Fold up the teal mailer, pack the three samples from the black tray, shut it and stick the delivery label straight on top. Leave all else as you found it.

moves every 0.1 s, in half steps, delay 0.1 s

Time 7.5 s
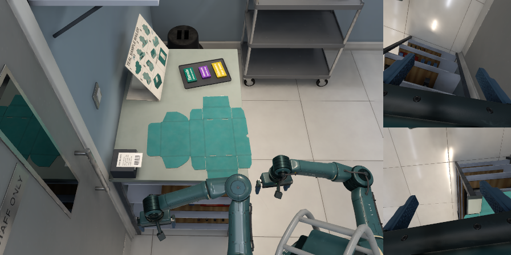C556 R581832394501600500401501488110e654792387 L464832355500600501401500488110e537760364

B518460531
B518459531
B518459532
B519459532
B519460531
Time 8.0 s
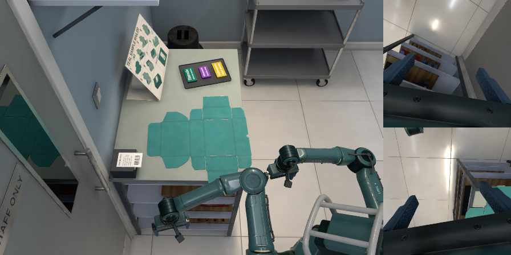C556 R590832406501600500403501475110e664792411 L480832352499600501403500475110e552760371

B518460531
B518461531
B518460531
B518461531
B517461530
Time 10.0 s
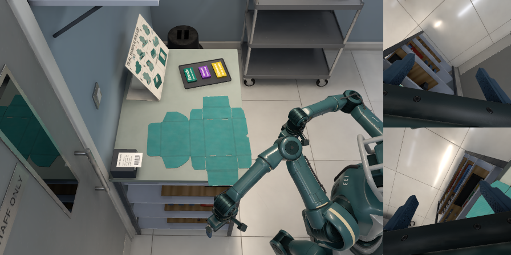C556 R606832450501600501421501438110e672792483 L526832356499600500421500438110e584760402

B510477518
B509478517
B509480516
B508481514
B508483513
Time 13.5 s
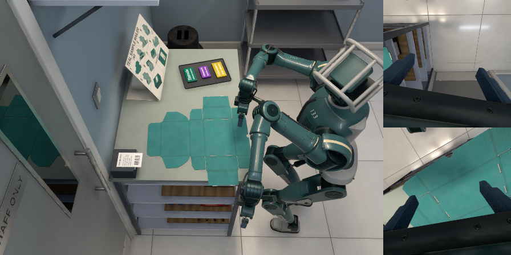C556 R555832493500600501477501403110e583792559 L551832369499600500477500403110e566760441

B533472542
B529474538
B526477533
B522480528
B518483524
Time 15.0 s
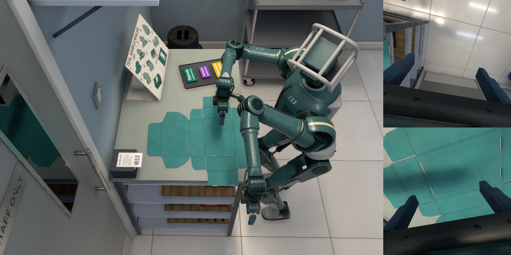C556 R534833496500600501496501400101e552793567 L561831367510599490495490401105e554765447

R502524516500500500466 L609448412455512446474e480550500
R502524516 L604434418458514444500e482550499
R502522516500498500468 L594420426461514444481e483550495
R502524516 L586406432463516440500e483554495
R502524516500498500471 L575396441467518439486e485552494
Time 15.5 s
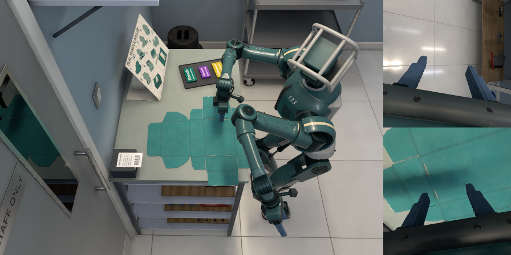C556 R534840500500600501498501400056e553797572 L588814345550572452471462412064e549778445

R502522516 L557386453472520438500e489548496
R504524515499498498473 L541378465475518436485e492546499
R504524515 L527372479480516432500
R502520516 L516370488482514432485
R502512509 L505368496487512431500
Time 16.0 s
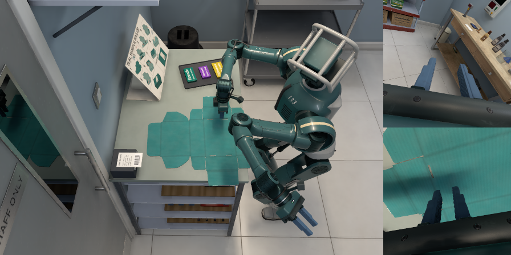C556 R535846504501600500499500400016e555801576 L601782336569522431436473428036e547789444

R500504503 L497370505488508430485
L487368516490504429500
R500500500 L477370526491500431500
L468372540491494431500
L464378551491488431500
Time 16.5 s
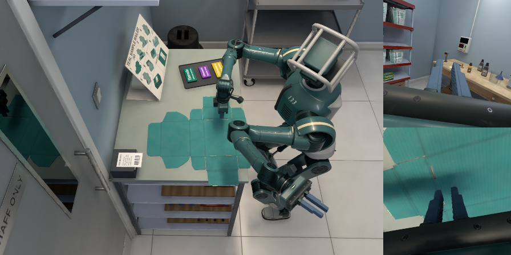C556 R535847505501600500499500400016e555801577 L598750338565477428427508432016e546797443

L461382564492482432500
L460388572490476436500
L458390582487470439500
L455394589486466440500
L454402597484462441500
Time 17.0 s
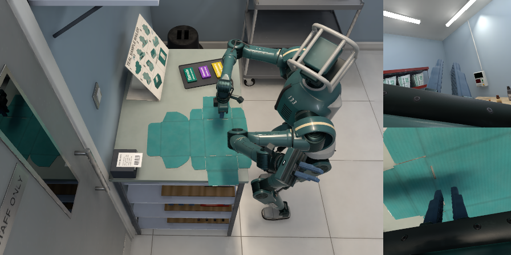C556 R535847505501600500499500400016e555801577 L587716358549433444461541417016e547809438

L456408606482458445500
L457418613480452452500
L458430617477448457500
L458438625473444463500
L461448628472444468500
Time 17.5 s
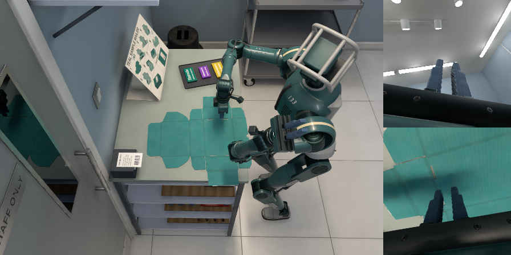C556 R535847505501600500499500400016e555801577 L575694388530408475518531407016e549815425

L460458631471442472500
L462468632469442476500
L461482635467440480500
L462494632464442487500
L459508632461442493500
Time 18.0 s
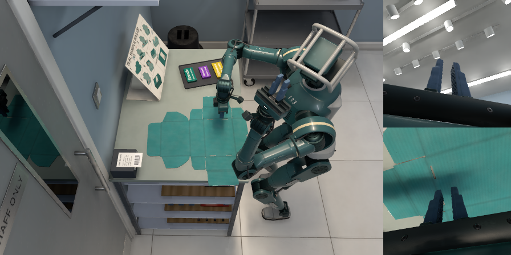C556 R535847505501600500499500400016e555801577 L565686420513401509564502423016e552815409

L456522629459442497500
L454536626457442501500
L452546620457444503500
L449558616455446505500
L446570609452450507500e548430432
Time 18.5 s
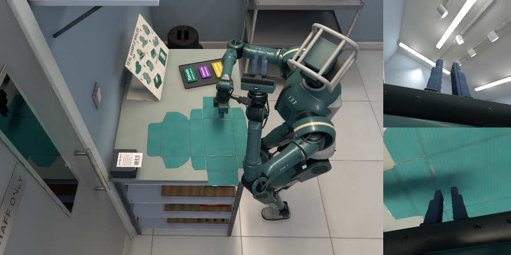C556 R535847505501600500499500400016e555801577 L553693454496412547593480470016e560806390

Re500502500 L443586593449452510500e547438443
L439598578449456510500e544446455
L438604564450460511500
L437610552449462512500
L441616539447466511500
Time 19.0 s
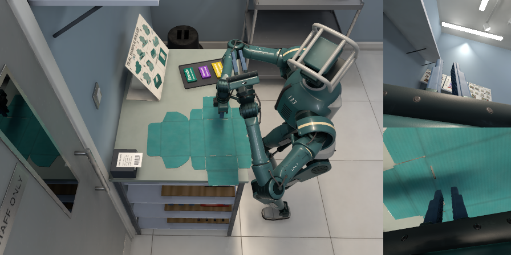C556 R535847505501600500499500400016e555801577 L537716477476438575597487521016e571791377

L443620527447468511500
L443624515447472511500
L442632505445474511500
L448640492442478510500
L456644483439482513500
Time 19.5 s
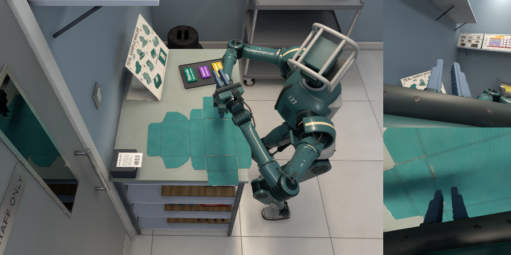C556 R535847505501600500499500400016e555801577 L520753483455479587586518548016e582777371

L465650479434488514500
L477648477433496512500
L490646480433506512500
L502636486434514514500
L513624490437520514500
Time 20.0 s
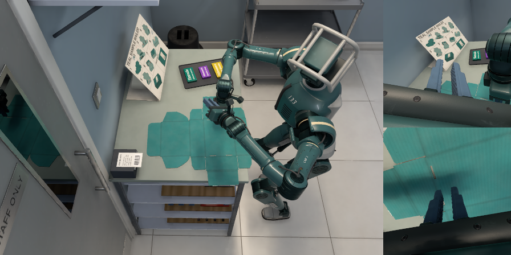C556 R535847505501600500499500400016e555801577 L514793478452526584579554528016e583774371

L521612494439526513500
L529604495440534511500
L533592497445538511500
L535584496447540511500e473488527
L537578492447544511500
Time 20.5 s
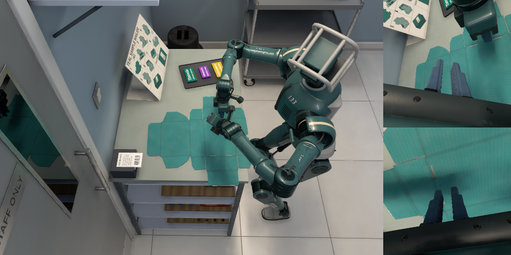C556 R535847505501600500499500400016e555801577 L520819476468562572573565477016e578775374

L534566486449546510500
L532562480449546507500
L533556477451548506500
L532552472450548504500e473478539
L527542463451548503500e475476543
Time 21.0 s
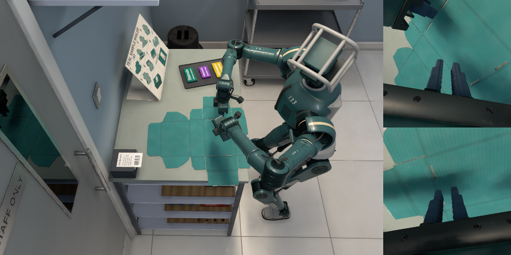C556 R535847505501600500499500400016e555801577 L530839471489591541541542419016e569770385

L523532454452548500500e480478539
L522528450452550497500e480482539
L518524452455546497500e481482538
L511512471472528499500
L504504489
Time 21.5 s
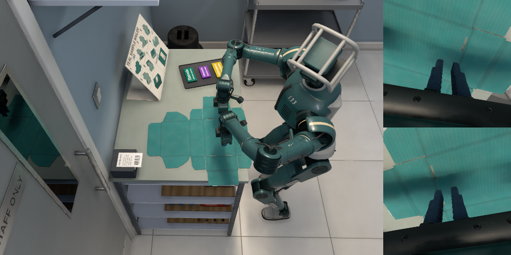C556 R535847505501600500499500400016e555801577 L536847460500600502501502400016e564766394

hold
hold
R500528503 L502528503
R502556506 L504556505
R502568506 L502568506
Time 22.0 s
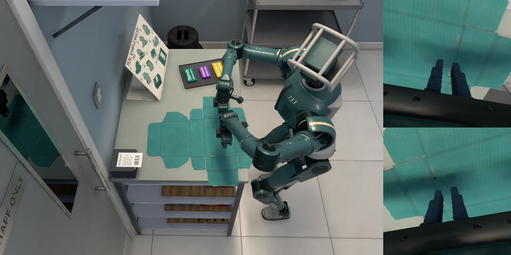C556 R535851505501600500499500400016e556804577 L537851459500600500499500400016e562768395

R502562506 L501562504
R501546504 L502544503
R501526502 L501524502
R500514500 L500516500
R500514500 L500514500e497500505
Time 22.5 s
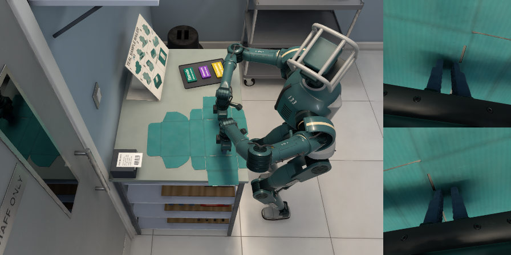C556 R536863506501600500499500400016e557809578 L537863460500600500499500400016e559773397

hold
hold
R500508500500500500500
hold
R500508503 L498508501
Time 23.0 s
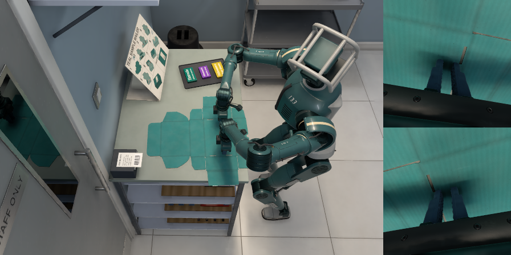C556 R536864506500600500499500400016e557809578 L537864460500600500499500400016e559773398

R500506513 L499508511
R499506524 L496506524
R499506531 L494506531
R498506532 L495506532
R498506532 L494506531
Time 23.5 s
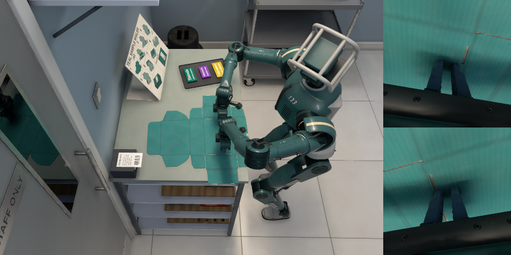C556 R536864511500600500499500400015e559809583 L536864465500600500499500400016e556773403

R499506531 L494506531
R499506531 L494506531
R499506531 L495506532
R499506531 L496506531
R498506532 L495506532
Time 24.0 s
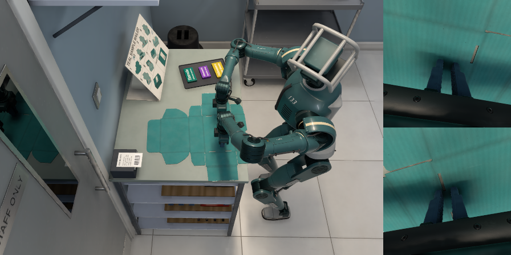C556 R535864519500600500499500400015e563809589 L535864472500600500499500400016e553774409

R498504532 L494506531
R499506531 L494506528
R500506520 L496506518
hold
hold
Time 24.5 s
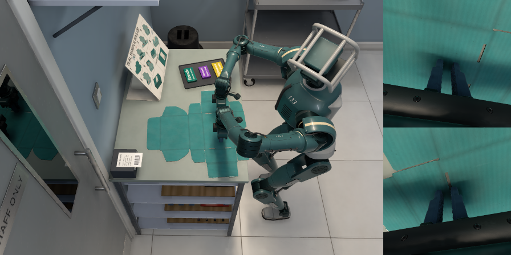C556 R535864525500600500499500400015e565808593 L534864478500600500499500400016e551775414

hold
R498484501 L498484501e504488499
R501466504500500500505 L502466496502500499504e511476491
R517460515496498501500 L522460473504498499500
R537468527493496501505 L546470446506498501507
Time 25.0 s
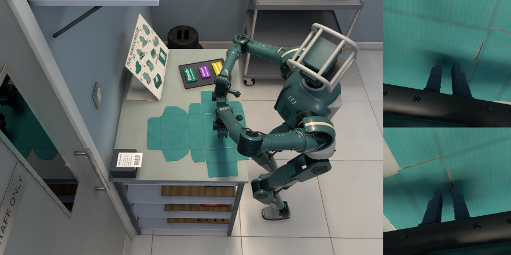C556 R537859527500600499499499400020e566806596 L536859476500600501500501400020e554771410

R546474535493496501500 L556476433508498501500
R546478535492496499504 L556478433508496501504
R544478534492496499500 L556478433507496499500
R546478535492496499504 L558478431507496499504
R546478535494496499500 L556478433507496499500
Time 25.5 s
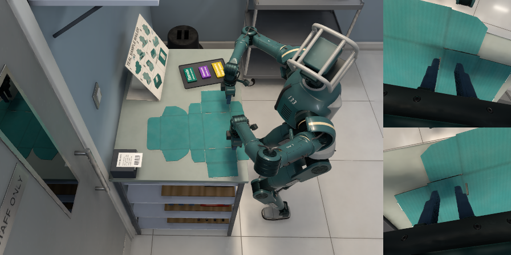C556 R549852536500600491503491400032e580804609 L551852458499600509503509400033e569769386

R542480533494498499500 L553480438507496499500e577526417
R526488520 L533488461e549528446
hold
R498502501499500498500
hold
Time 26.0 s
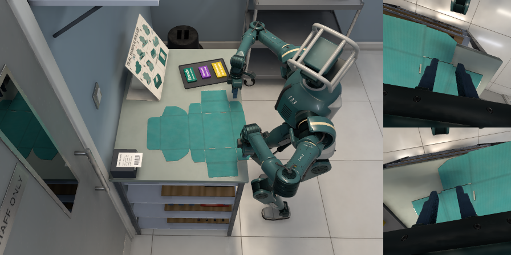C556 R555849541500599488504488401032e587802614 L559849450499599512505513401033e580773374

hold
R502524499 L500524500
R502548499 L499548498
R500558500 L499556498e483538501
R500554500 L500552500e484542500
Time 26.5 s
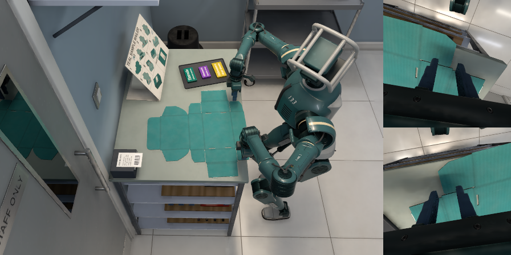C556 R555857541501599488504488401032e588805614 L559857450500599512504512401033e577778374

R502540499 L500540500
R502524499 L500526500
R500516500 L500516500
R500514500 L500514500
R500510500 L500510500
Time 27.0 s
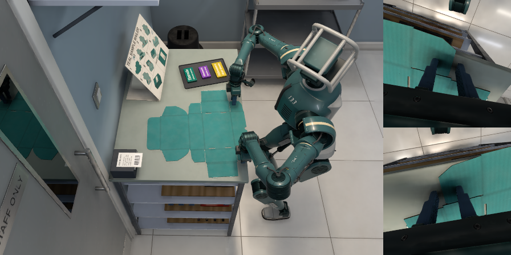C556 R555864541500599488504488401032e588808614 L559864450499599512505512401033e575782375

hold
hold
R500508484e487498493 L500508516
R501506472 L498506530
R501504472 L499502528
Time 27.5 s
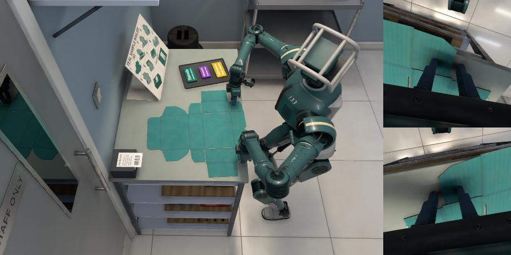C556 R555864538500599489504489401033e585808613 L559864452500600510505510401035e572782378

R502498486 L498496517
R502482486492498499500 L500482513508500501500
R502466483487498500500 L500466516513502500500
R503460478486498501500 L498460520516502500500
R502462473484498500500 L499462524517500502500
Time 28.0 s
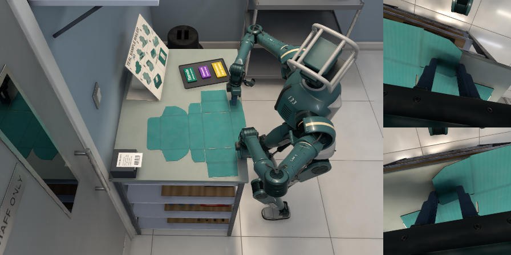C556 R555859537501599487504487401035e585806613 L559860453500599513504513401035e573781377

R502466470484500500507 L498464530517500502500
R501470466484500500500 L498468532516502500500e504488499
R503476462484498500500 L497474535516502500500
R504484469483498498500 L498482530516500500500
R502510509478498497500 L500510490521500501500
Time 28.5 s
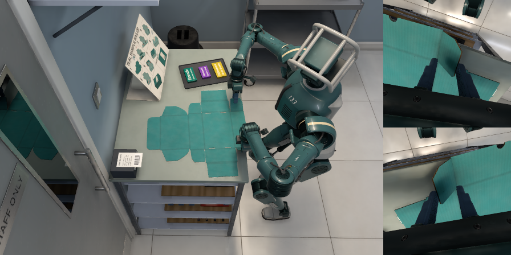C556 R555850532500598478504478403034e584804613 L559850458499597522504522403034e576777376

R498540550473500498500 L500538449527500502500
R498558550472500499500 L502556450530500502500
R499556528476500499500 L502558473527500502500
R501532494483500498500 L499532508518500501500
R500500467490500500500 L498498532510500500500
